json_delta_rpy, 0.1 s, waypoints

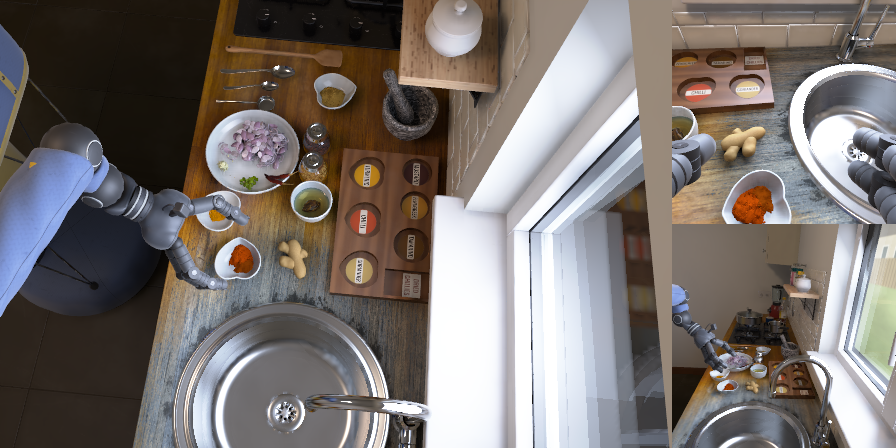R 725 -299 1092, 75 -16 -64, -20 -98 2, 115, tips 0 -70 177, 15 68 178, -15 68 178. Base. Camera 943 -641 2214, -1 35 -94, 100 9 2

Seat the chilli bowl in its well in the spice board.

{"arm": {"position": {"x": -1.6, "y": 8.9, "z": -36.0}, "rotation": {"roll": -1.3, "pitch": 3.7, "yaw": -11.9}, "thumb": {"thumb_x": 0.0, "thumb_y": -1.0, "thumb_z": 0.3}, "index": {"index_x": 0.0, "index_y": -0.4, "index_z": -0.1}, "middle": {"middle_x": 0.0, "middle_y": -0.4, "middle_z": -0.1}}, "base": {"forward": -0.7, "left": -0.1, "turn_left": 0.0}}
